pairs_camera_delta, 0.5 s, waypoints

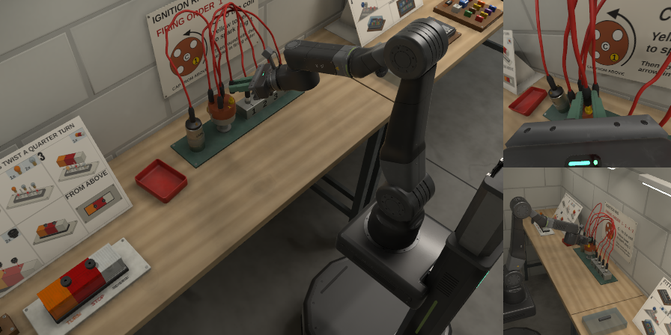R -50 -245 1418, -88 6 47, 28 -74 61, 15. Base. Camera 1118, -3 -64 -77

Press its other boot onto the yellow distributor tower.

position x=-3 y=+4 z=+5 rotation rx=+0.3 ry=-0.2 rz=+0.1 grip=-15 | base forward=+0 left=+0 turn_left=+0.0
